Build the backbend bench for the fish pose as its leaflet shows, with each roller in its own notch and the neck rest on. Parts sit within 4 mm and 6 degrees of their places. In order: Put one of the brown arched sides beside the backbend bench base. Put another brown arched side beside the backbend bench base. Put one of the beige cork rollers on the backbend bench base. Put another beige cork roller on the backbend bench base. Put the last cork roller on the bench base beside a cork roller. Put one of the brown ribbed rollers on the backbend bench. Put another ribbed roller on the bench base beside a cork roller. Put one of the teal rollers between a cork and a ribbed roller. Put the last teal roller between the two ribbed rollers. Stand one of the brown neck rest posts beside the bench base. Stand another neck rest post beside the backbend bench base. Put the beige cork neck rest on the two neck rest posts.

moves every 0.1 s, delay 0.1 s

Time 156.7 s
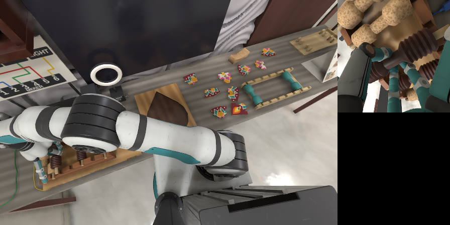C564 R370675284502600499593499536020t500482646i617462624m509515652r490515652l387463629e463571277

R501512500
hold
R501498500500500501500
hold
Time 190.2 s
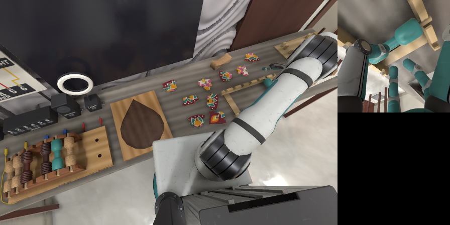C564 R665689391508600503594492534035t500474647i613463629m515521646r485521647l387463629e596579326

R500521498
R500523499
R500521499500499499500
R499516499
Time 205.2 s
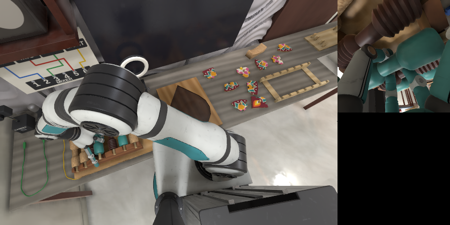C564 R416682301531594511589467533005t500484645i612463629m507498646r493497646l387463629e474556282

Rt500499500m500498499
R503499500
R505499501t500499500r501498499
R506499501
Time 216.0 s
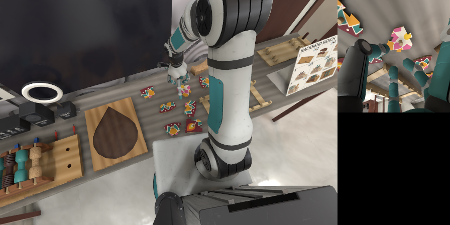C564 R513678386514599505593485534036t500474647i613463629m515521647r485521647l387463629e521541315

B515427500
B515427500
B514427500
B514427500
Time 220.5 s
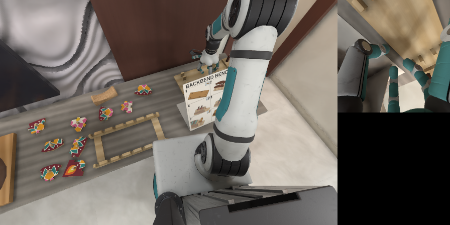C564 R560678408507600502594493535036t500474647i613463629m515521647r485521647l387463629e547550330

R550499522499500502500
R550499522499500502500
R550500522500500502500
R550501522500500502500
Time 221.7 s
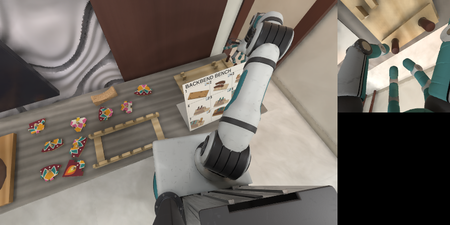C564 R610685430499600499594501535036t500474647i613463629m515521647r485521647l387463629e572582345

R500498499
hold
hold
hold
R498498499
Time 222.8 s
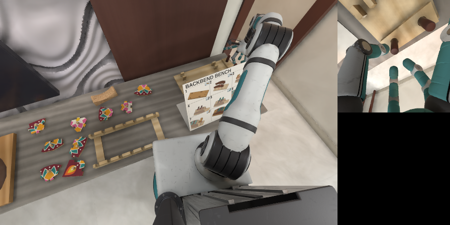C564 R610685430500600500594501535036t500474647i613463629m515521647r485521647l387463629e572581345

R499514500t500506500m497496500r503496500
R499520500m497496500r503496500
R499520500t500506500m497495500r503496500
R499514500t500505500m497495500r503496500
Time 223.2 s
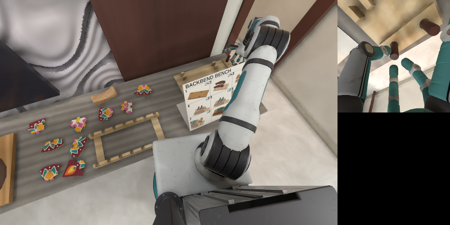C564 R609690430499600499594501535027t500479647i613463629m513518647r487518647l387463629e572584346

Rt500506500m497495500r503496500
Rt500506500m496495500r503495500
Rt500506500m496495500r503495500
Rt500504498m497497498r502497498
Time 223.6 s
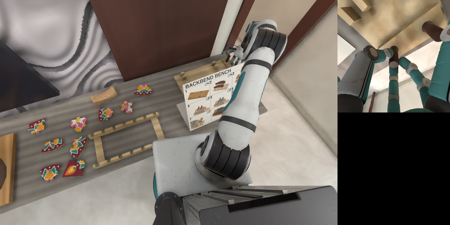C564 R609694431499600500594501535016t500485647i613463629m510513648r490514647l387463629e572587347

Rt500510493i497501502m494493494r506493494l504501504
Rt500515489i494502505m491489490r509489491l506502505
R500499499t500516489i494502505m491488490r509488491l506502505
Ri494502505m491488492l506502505
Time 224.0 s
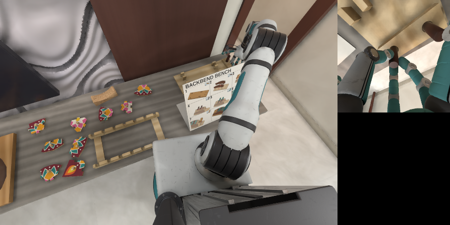C564 R609694431499600500594501535013t500487646i610464632m509512647r491513647l390464632e572587347

Rt500515491i494502505l506502505
Ri494502505l506502505
Ri494502504l506502504
R499492499i494502504l505502504
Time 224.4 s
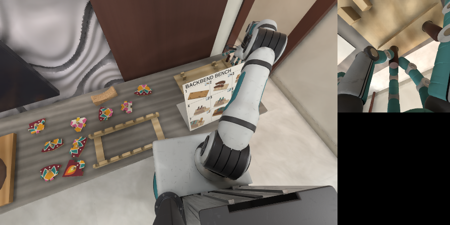C564 R609694431499600500594501535013t500487646i603467637m509512647r491513646l397467638e572587347

R499479499i494502504l504501503
R497470497i494502504l503501502
R491470494l499500499
R481474489i498501501
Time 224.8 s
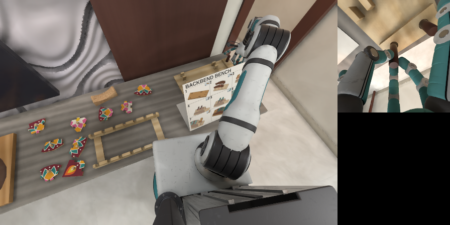C564 R609687430500600500594500535013t500487646i596469642m509512647r491513646l403468642e571582345

R470480483l501500500
R461485478
R455490474i499500500l504501502
R453494473l504501502
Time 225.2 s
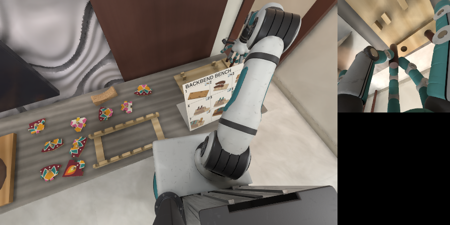C564 R594678422500600500594500535013t500487646i594470644m509512647r491513646l404469642e562563337

R452497473i498500501r508488492l504501502
R452499473i497501501l504501502
R452500473
R452501473l503501501
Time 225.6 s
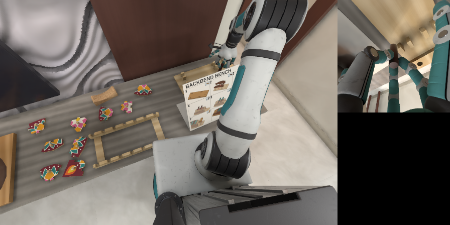C564 R573677411500600500594500535013t500487646i590471645m509512647r491513646l408470644e552552331

R452501473
R453501473500499500500
R453501473
R453501473
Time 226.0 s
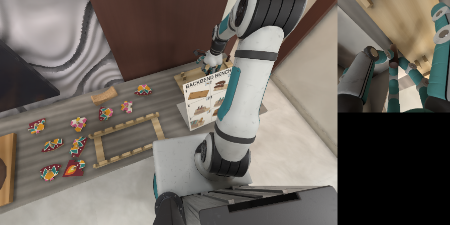C564 R555678401500600500594499535013t500487646i589471645m509512647r491513646l411471645e545546326

R453500473
R453500473
R453501473
R453501473
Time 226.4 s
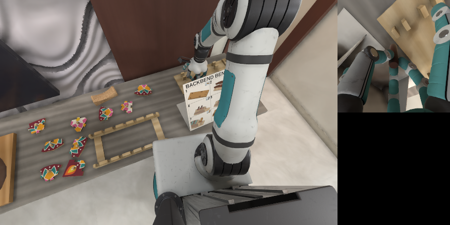C564 R533678389501600500593499536012t500487646i589471645m509512647r491513646l411471645e536541319

R453500473
R453501473
R453501473
R454501473
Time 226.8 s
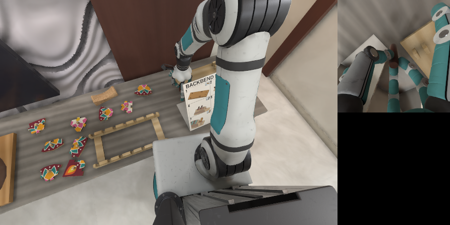C564 R510679376501600500593499536012t500487646i589471645m509512647r491513646l411471645e526538312

R455500474
R459500476
R465500480
R473500484
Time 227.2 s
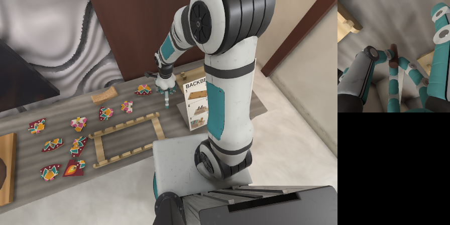C564 R492680367501600500593499536012t500487646i589471645m509512647r491513646l411471645e520538309

R481500489
R489500493
hold
hold
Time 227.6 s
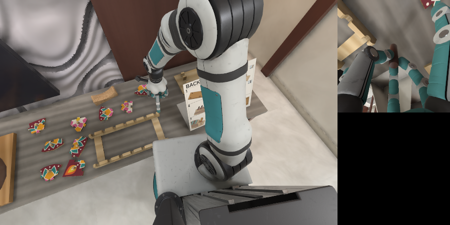C564 R483680362501600500593499536012t500487646i589471645m509512647r491513646l411471645e516538307

hold
hold
Rt500514492m492488491
R502499499
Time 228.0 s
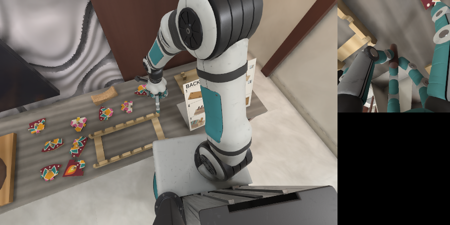C564 R483680362500600500593500536012t500487646i589471645m509512647r491513646l411471645e516538307

hold
hold
hold
hold
B499503500
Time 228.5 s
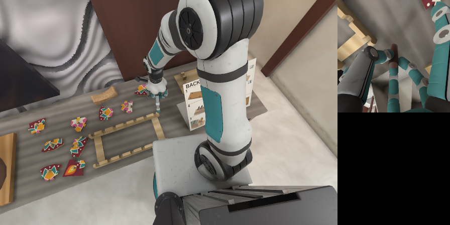C564 R483680362500600500593500536012t500487646i589471645m509511646r491512646l411471645e516538307

B497508500
B496512500
R500499499 B494515500
B493519500
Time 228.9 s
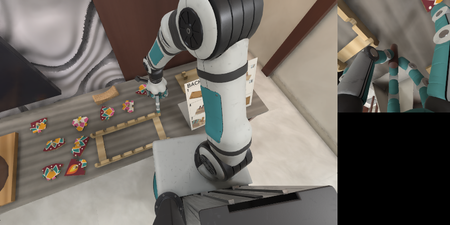C564 R483680361500600500593500536012t500487646i589471645m509511646r491512646l411471645e516538307

B492523500
B490527500
B489530500
B488533500
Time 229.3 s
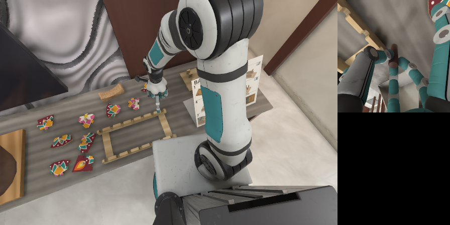C564 R483680361500600500593500536012t500487646i589471645m509511646r491512646l411471645e516538307

B487537500
B486540500
B485542500
B483545500
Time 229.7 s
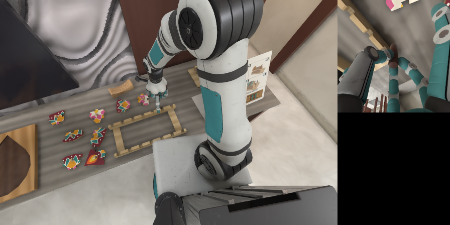C564 R483680362500600500593500536012t500487646i589471645m509511646r491512646l411471645e516538307

B482547500
B482549501
B482551501
B481553500
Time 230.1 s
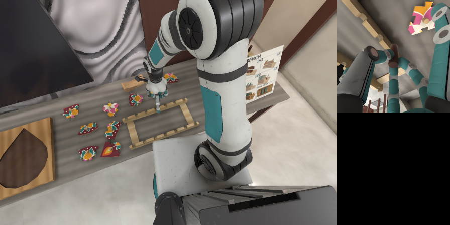C564 R483680362500600500593500536012t500487646i589471645m509511646r491512646l411471645e513538306

B481554500
B480555500
Rm492489492r508487491 B480555500
B480555500
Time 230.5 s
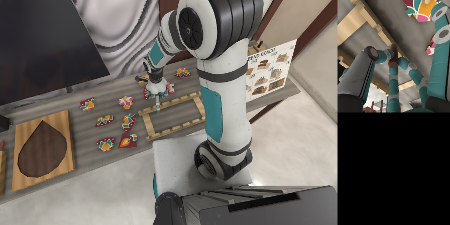C564 R483680362500600500593500536012t500487646i589471645m509511646r491512646l411471645e516538307

B480556500
B480556500
B480555500
B480554500
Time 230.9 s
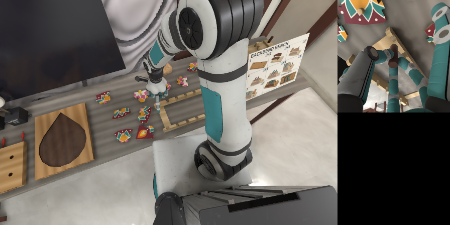C564 R483680362500600500593500536012t500487646i589471645m509511646r491512646l411471645e514538306

B480553500
B481552501
B482550501
B483548500
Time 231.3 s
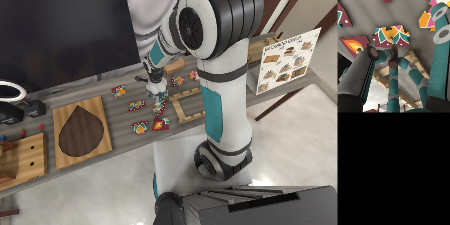C564 R483680362500600500593500536012t500487646i589471645m509511646r491512646l411471645e516538307

B483546500
B484544500
B485541500
B486538500
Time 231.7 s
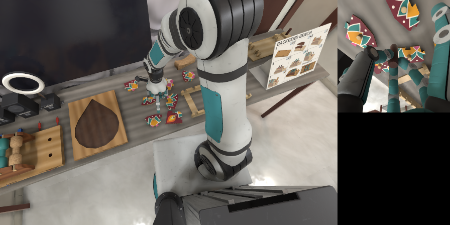C564 R483680362500600500593500536012t500487646i589471645m509511646r491512646l411471645e517538307

B488535500
B489532500
Rt500515491m492489493r508488492 B490528500
B491524500
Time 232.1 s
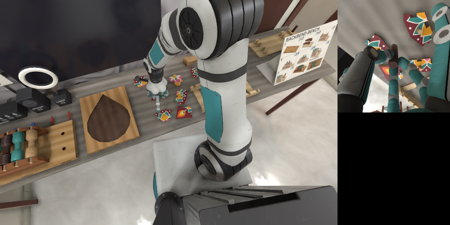C564 R483680362500600500593500536012t500487646i589471645m509511646r491512646l411471645e517538307

B492521500
B493517500
B495513500
B497509500
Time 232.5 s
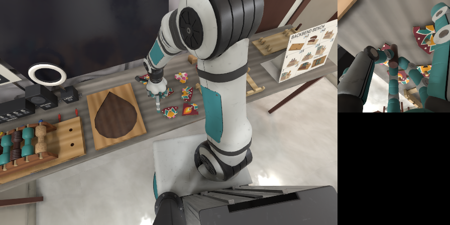C564 R483680362500600500593500536012t500487646i589471645m509511646r491512646l411471645e517538307

B498506500
hold
hold
hold
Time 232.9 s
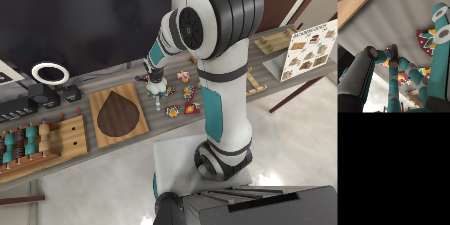C564 R483680362500600500593500536012t500487646i589471645m509511646r491512646l411471645e517538307

R494499496
R485499491
R475498485
R467498481
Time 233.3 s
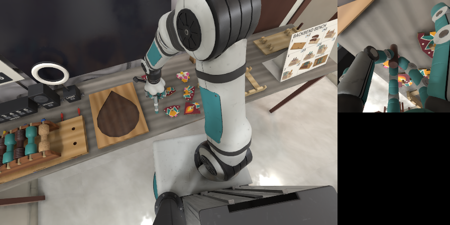C564 R480680360500600500593500536012t500487646i589471645m509511646r491512646l411471645e515538307

R460498477
R457498475
R456498475
R456499475
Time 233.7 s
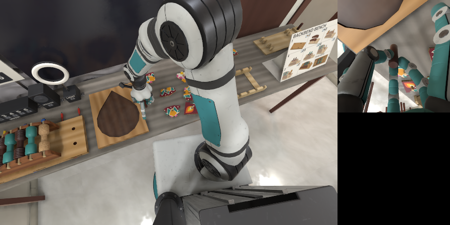C564 R463680351501600500593499536012t500487646i589471645m509511646r491512646l411471645e508539303

R456498475
R456498475
R456498476499500502500
R456498475
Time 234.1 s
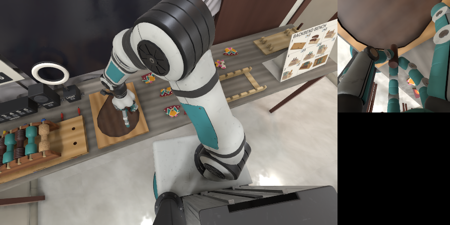C564 R440679339501600500593499536012t500487646i589471645m509511646r491512646l411471645e497543299

R456498475
R456498475
R456498475
R456498475
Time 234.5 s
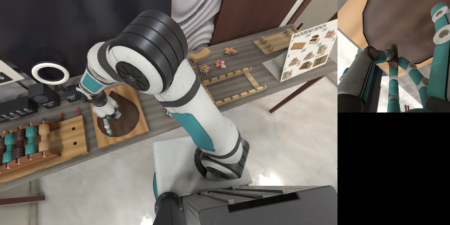C564 R423679330500600500593500536012t500487646i589471645m509511646r491512646l411471645e489546296

R456498476500501501500
R456498476
R456499475
R456500475
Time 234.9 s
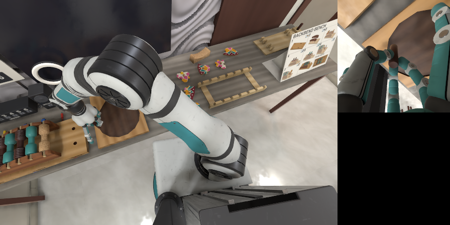C564 R403678319500600500594500535012t500487646i589471645m509511646r491512646l411471645e479553292

R457501476
R458502477
R463505479
R470507482
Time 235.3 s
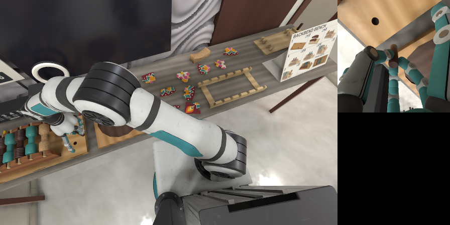C564 R381680308500600500594500535012t500487646i589471645m509511646r491512646l411471645e467567287

R478508487
R484510491
R491514494
R497516497
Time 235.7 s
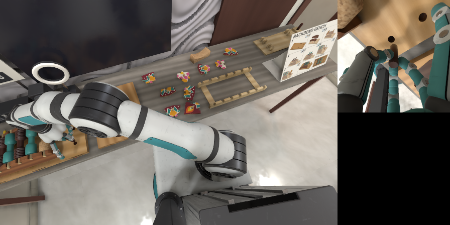C564 R372684303500600500594500535012t500487646i589471645m509511646r491512646l411471645e462574286

R500511500
R501503500500500501500
hold
hold
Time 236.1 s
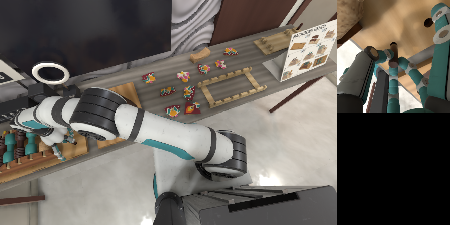C564 R371689302499600500594501535012t500487646i589471645m509511646r491512646l411471645e461578286

Rt499516490
R502501500
R502503500499500501500
R501504500
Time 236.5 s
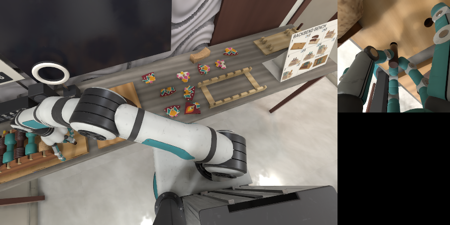C564 R371689302499600500594501535012t500487646i589471645m509511646r491512646l411471645e461578286

R501504500
R501504500
R501504500
R501504500
